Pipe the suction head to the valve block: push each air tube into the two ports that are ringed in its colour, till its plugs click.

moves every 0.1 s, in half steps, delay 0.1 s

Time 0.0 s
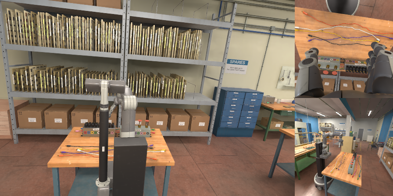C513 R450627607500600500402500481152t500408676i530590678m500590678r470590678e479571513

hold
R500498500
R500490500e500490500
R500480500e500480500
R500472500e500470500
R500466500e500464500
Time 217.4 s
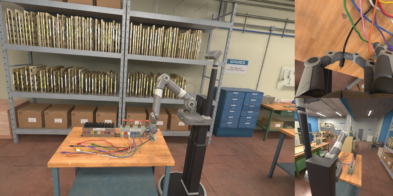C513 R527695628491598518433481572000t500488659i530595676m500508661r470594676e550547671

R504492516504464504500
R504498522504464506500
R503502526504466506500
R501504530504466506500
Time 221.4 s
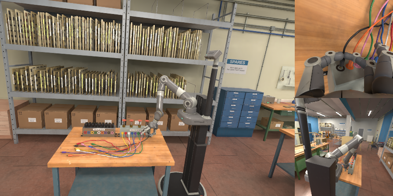C513 R524712680464592488412462473000t500487659i530600674m500509661r470600674e560557726

R502496512506502500500i500511493r500511493
R502496518510504500500t500505497i500508495m500492495r500509494
R500496520i500505497m500491495r500505497
R495498524t500506496m500490494
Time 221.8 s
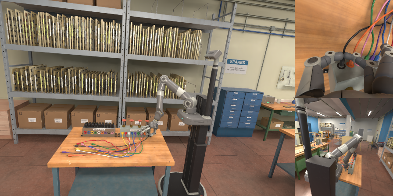C513 R525711681463593492411463472000t500487659i530613666m500509662r470613666e559556723

R495500530i500499500
R493500534t500507496i500498501m500489494r500498501
R495498534m500488493
R493498540t500508495i500499501m500487492r500498502
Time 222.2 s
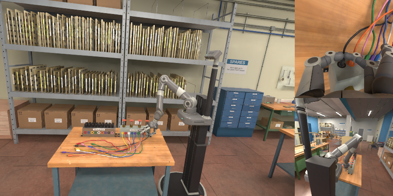C513 R525711682464593492411463472000t500488659i530612666m500509662r470613666e560555723

R493498540i500498502m500486491r500498502
R493498538t500508494i500497502m500485491r500497502
R493498526t500509494i500497502m500484490r500499501
R496498514m500483490r500499501
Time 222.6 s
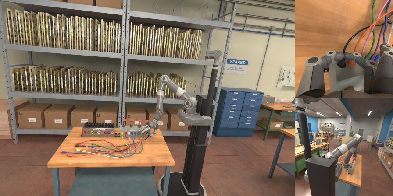C513 R525711683464593492411463472000t500488659i530610668m500509662r470610668e560555724

R498498504t500510493i500498501m500483489r500498501e498500498
R498498496i500497502m500482489r500500499
R500498494t500511492i500497502m500481488r500500499
R502498494i500497502r500496502
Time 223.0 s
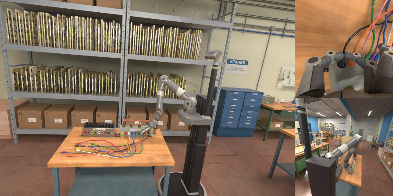C513 R524711682463593493411463473000t500488659i530607670m500509662r470609669e559556723

R502498494t500512492i500496502m500480487r500493504
Ri500496502m500479486r500493504
Rt500513491i500495502r500493504
Ri500496502m500478485
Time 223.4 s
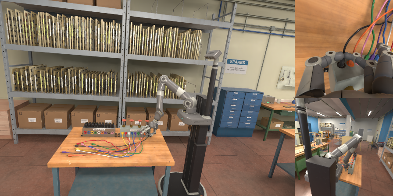C513 R524711682463593494411463473000t500488659i530603672m500509662r470603672e559555722

Ri500498501m500479486r500498501
R500498498t500506494i500507496m500488491r500508496
R500498500t500497497i500519488m500502496r500516490
R500498502t500492498i500522486m500509498r500516490
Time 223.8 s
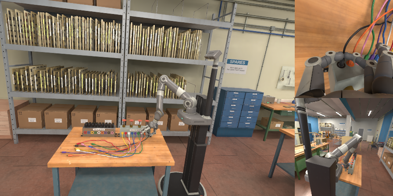C513 R524711682463593493411463473000t500487659i530604672m500509662r470604672e559555722

R504494500t500491499i500517487m500511499r500516489
R512478492t500493500i500509493m500509501r500512491
R520462482500502500500m500503501
R523452474502504500500t500499500
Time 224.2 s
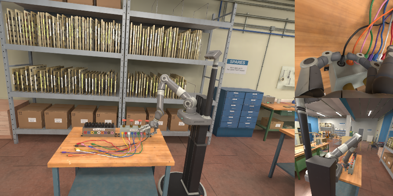C513 R526708681463593493411463473016t500479657i530625657m500519660r470623659e560553721

R519448470502510496500
R509446466502518492500e518432418
R499448464502526490500
R495452466502526490500
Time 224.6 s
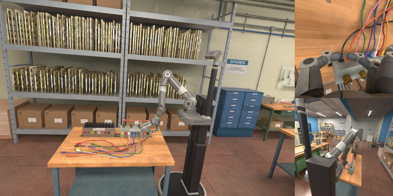C513 R529696675466594498408466482016t500479657i530625657m500518660r470625657e564540709

R493456468502524490500
R495462472502522490500
R494468478500520492500
R494474484500516494500e525478443
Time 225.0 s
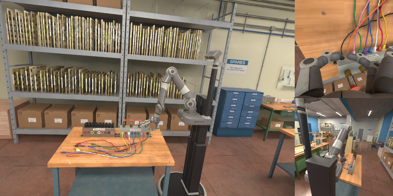C513 R528687668473596505404473499016t500479657i530625657m500518660r470625657e570528686

R494478488500514496500e521484462
R496478490500514496500e518488480
R494474488500518494500e516490504
R496472490500524492500e514492522
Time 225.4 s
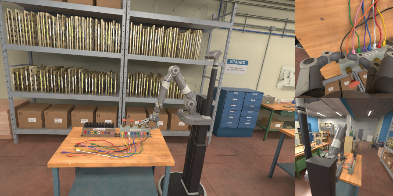C513 R527682665477597508403476510016t500479657i530625657m500518660r470625657e575523677

R494470496498528492500
R494468502498532492500
R494468506498534494500
R494472514498536494500
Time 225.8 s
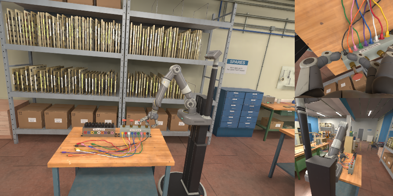C513 R526675665484598511407481532016t500479657i530625657m500518660r470625657e579522682

R492476522496536494500
R491480530496536496500
R489482532498536496500
R491482532498536496500
